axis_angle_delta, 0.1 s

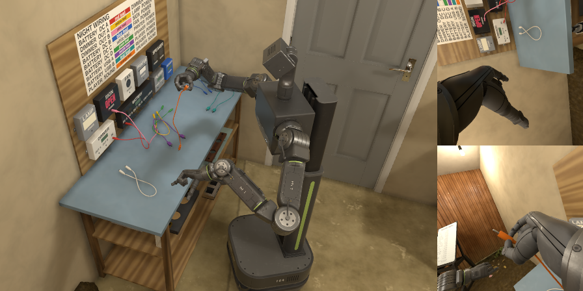R 455 -89 1257, 0 96 -29, 94 9 32, 0, tips 15 30 90, 16 47 92, 5 37 53, -9 35 47, -18 35 43. L 520 239 1011, 71 41 -57, -50 87 0, 61, tips 13 11 103, 13 -89 104, 5 -37 62, -9 -33 56, -18 -33 51. Base. Camera 610 1302 2120, -17 -75 -64, -98 19 3

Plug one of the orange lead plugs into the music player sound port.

right position: 0.0 0.1 0.0; thumb: 0.3 2.1 -1.5; index: 0.5 -2.1 -1.7; middle: 0.0 0.0 0.0; ring: 0.0 0.0 0.0; little: 0.0 0.0 0.0
left position: 0.0 0.0 0.0; rotation: 0.42 0.91 -0.03 0.1; thumb: 0.0 0.0 0.0; index: 0.0 0.0 0.0; middle: 0.0 0.0 0.1; ring: 0.0 0.0 0.0; little: 0.1 0.0 0.1
base: -0.1 -0.1 0.0
